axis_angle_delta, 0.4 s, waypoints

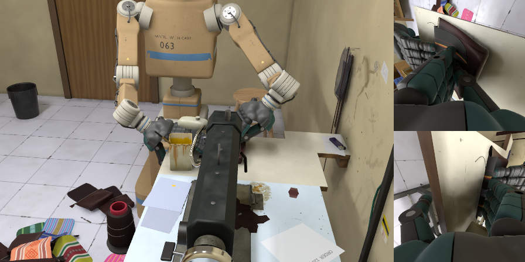R 662 129 730, 1 80 -59, 1 59 80, 138, tips 0 -84 180, 43 79 184, 14 79 184, -14 79 184, -43 79 184. L 640 290 783, 16 -60 -78, -19 76 -62, 0, tips 0 -12 185, 43 -20 196, 14 -20 196, -14 -20 196, -43 -20 196. Camera 1755 302 1419, -88 -11 -47, -13 99 0

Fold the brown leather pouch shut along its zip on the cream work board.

right position: -0.1 -0.1 -2.9; rotation: -0.83 0.02 -0.56 0.9; gripper: 13.3; thumb: 0.0 0.0 0.0; index: 0.0 0.3 -0.1; middle: 0.0 0.3 -0.1; ring: 0.0 0.4 -0.1; little: 0.0 0.4 -0.1
left position: -0.2 0.3 -0.9; rotation: 0.93 0.14 -0.33 1.6; thumb: 0.0 -4.1 -2.8; index: 0.0 5.5 -2.3; middle: 0.0 5.5 -2.3; ring: 0.0 5.5 -2.3; little: 0.0 5.5 -2.3
